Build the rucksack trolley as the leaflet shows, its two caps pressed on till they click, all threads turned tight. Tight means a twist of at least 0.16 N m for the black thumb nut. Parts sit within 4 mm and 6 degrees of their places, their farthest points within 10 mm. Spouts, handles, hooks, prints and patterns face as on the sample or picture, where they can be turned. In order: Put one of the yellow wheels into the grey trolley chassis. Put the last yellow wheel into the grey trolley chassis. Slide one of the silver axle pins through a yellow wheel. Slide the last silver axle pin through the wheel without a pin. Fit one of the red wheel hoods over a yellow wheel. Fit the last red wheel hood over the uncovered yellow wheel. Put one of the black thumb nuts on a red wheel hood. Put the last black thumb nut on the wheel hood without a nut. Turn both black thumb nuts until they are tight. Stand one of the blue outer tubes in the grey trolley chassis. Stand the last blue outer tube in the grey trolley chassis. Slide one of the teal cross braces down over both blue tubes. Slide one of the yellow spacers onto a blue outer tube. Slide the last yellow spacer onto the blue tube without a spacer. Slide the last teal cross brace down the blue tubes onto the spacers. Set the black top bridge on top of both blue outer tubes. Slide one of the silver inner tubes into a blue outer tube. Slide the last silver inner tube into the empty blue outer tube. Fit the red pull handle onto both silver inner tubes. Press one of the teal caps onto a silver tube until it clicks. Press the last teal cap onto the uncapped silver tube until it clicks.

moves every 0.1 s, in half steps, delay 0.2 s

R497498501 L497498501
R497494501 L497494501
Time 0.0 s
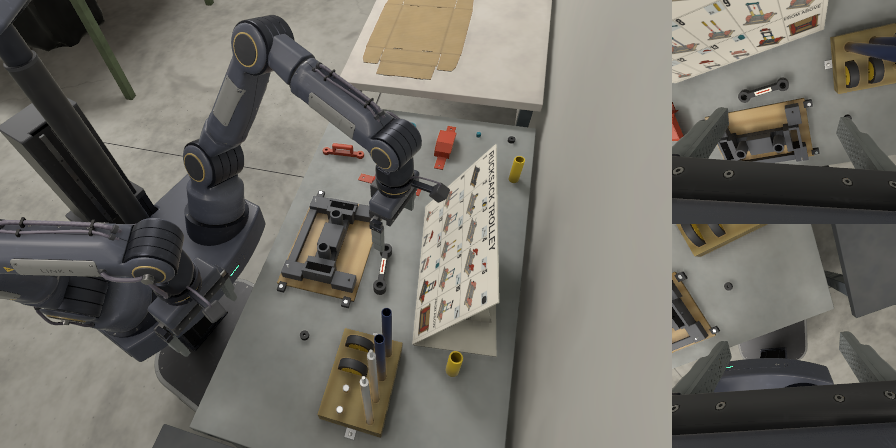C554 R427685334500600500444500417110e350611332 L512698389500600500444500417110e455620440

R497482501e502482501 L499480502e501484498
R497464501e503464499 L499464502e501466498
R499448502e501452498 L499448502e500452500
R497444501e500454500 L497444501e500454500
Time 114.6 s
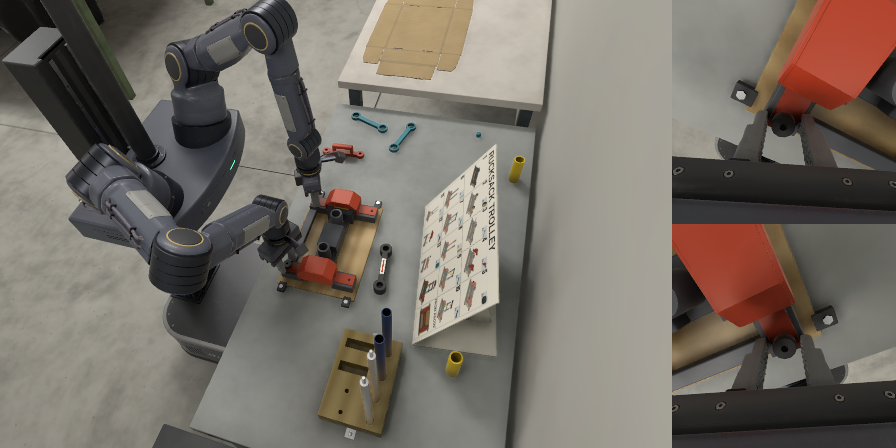C554 R442764411500600500455500411033e420659353 L460765466500600500529500404033e453628470

R499498502500462500500 L499498502498460499500
hold
L497500501500500500500
hold
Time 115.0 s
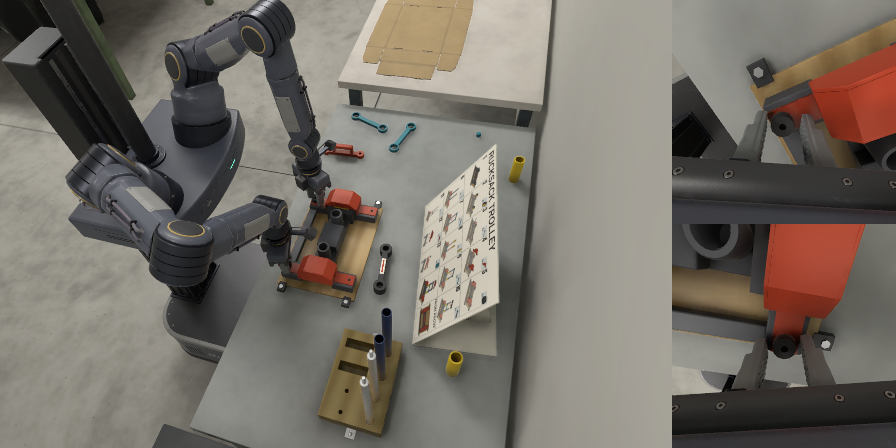C554 R442764411500600500498500400033e420657354 L460764466500600500569500428033e452628469

R499500502500500500467 L498500499500500500467
hold
L499498502
hold
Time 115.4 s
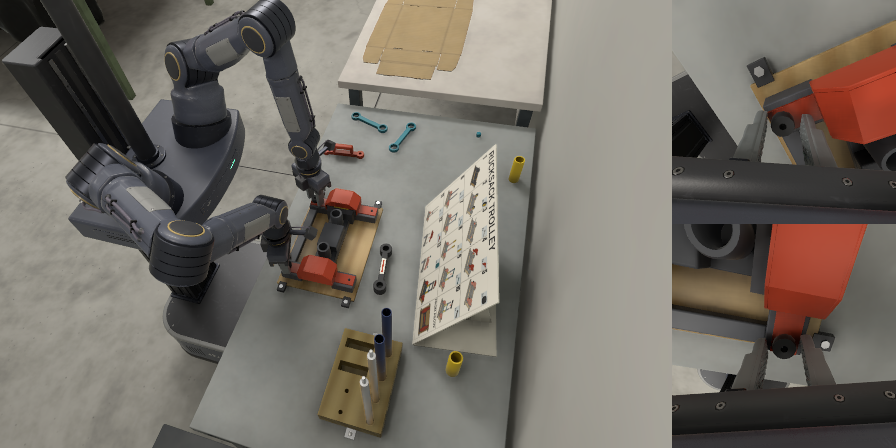C554 R442764411500600500498500400033e420657354 L460765466500600500569500428033e452628469

hold
hold
hold
hold
hold
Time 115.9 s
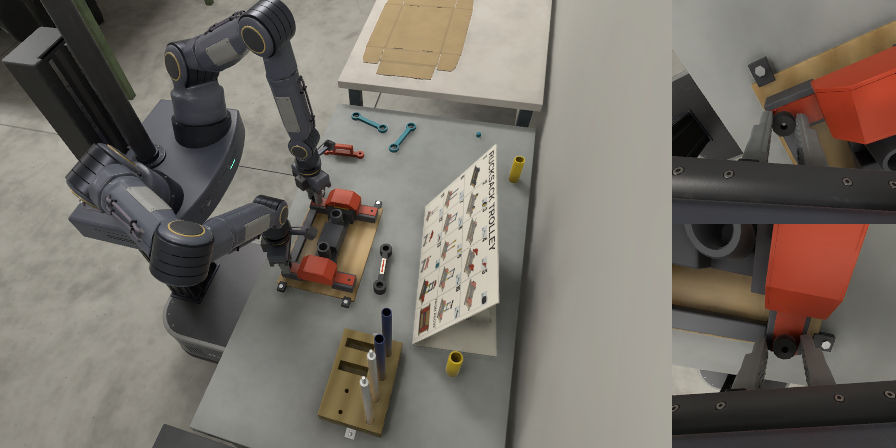C554 R442764411500600500498500400033e420657354 L460765466499600500569500428022e452628469

R499498502
hold
R499498502500524500500e497510496 L500498500501528498500
R499498502501562498500 L500498500499570497500
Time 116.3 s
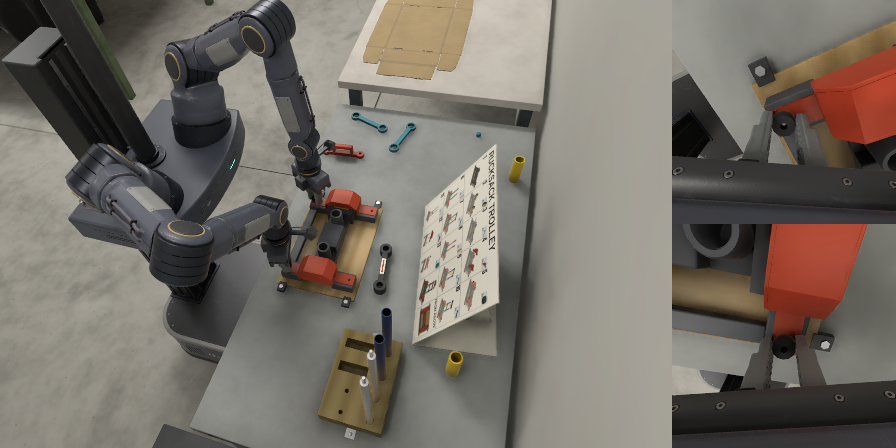C554 R442764411500600500498500400022e420657354 L460765466499600500569500428022e452628469

R499498502501588498500e493516492 L500498500499600497500
R499498502500596500500 L500498500498610499500
R499498502500598500500e492518489 L502498501498610499500
R499498502501598498500 L502498501498610499500
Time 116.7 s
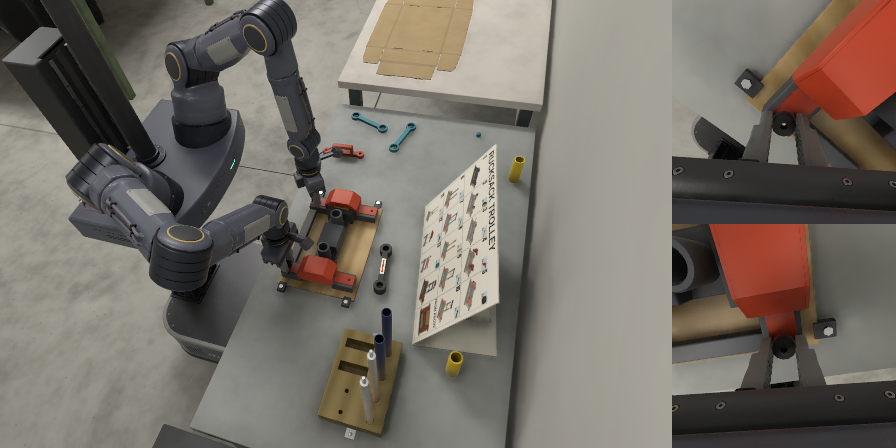C554 R442764411500600500448500415022e419660352 L460765466500600500516500401022e453628470

R499498502501598498500e490518488 L500498500498610499500
R499498502500596500500 L500498500498608499500
R499498502500596500500e490520488 L500498500498608499500
R499498502500598500500 L500498500498610499500
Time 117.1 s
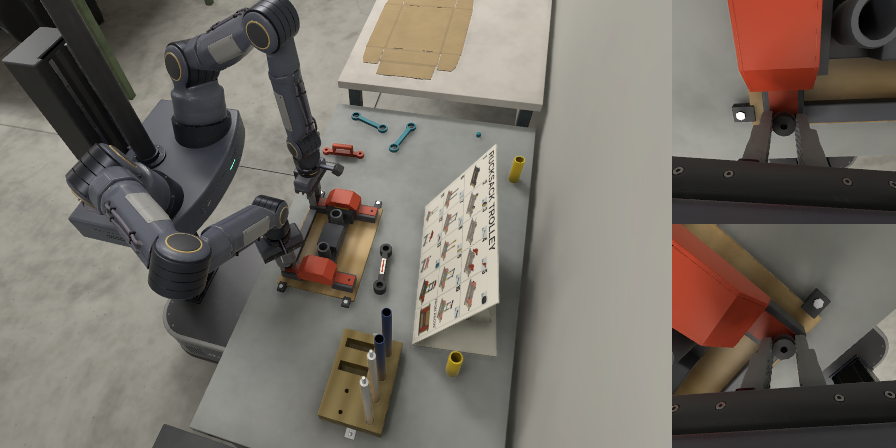C554 R442764411500600500405500468022e418663350 L460765466500600501442500418022e454628472

R499498502500598500500e491520491 L500498500500608500500
R497498501500600500500 L502498501500610500500
R497498501500598500500e489522490 L502498501500608500500
R497498501500598500500 L502498501500610500500e522506540
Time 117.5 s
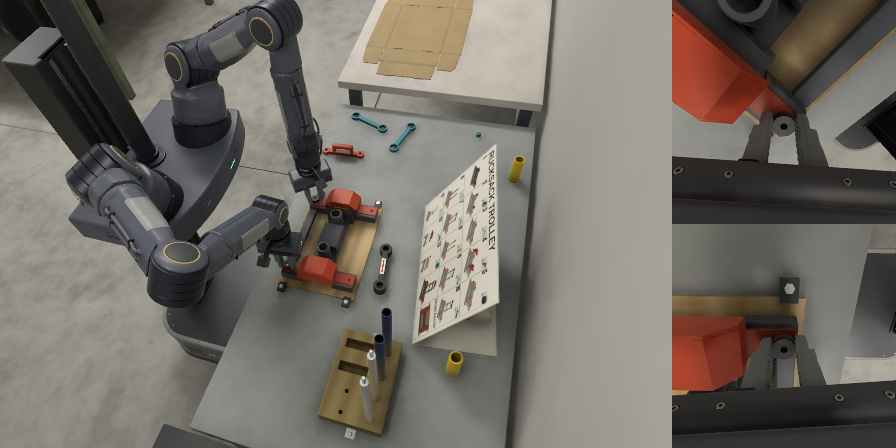C554 R443765411500600500404500528022e417666349 L460765466500600501404500473022e456628474

R497498501500598500500 L502498501499610502500
R497498501500600500500e490522493 L502498501499610502500
R497498501500598500500 L502498501500608500500
R497498501500598500500e488526492 L502498501500610500500
